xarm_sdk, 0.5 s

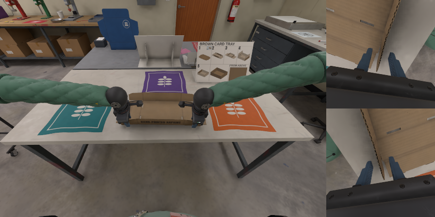R 575 -168 45, 19 0 -98, 98 -9 19, 40. L 582 190 46, 19 0 -98, -98 -5 -19, 40. Base. Head 0 45. Camera 143 0 588, 70 0 -71, 0 -100 0
right.set_servo_cartesian([574.7, -167.9, 44.9, 169.0, -1.0, 85.2])
right.set_gripper_position(312)
left.set_servo_cartesian([581.9, 190.4, 46.1, -168.8, -0.8, -87.3])
left.set_gripper_position(312)
base.move(0.0, 0.0, 0.0)
head.move(-0.1, 44.9)

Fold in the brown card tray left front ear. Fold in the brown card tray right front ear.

right.set_servo_cartesian([574.5, -167.8, 45.0, 168.9, -1.0, 85.2])
right.set_gripper_position(3)
left.set_servo_cartesian([581.7, 190.0, 46.3, -168.8, -0.8, -87.3])
left.set_gripper_position(3)
base.move(0.2, -0.1, 0.0)
head.move(-0.1, 44.8)
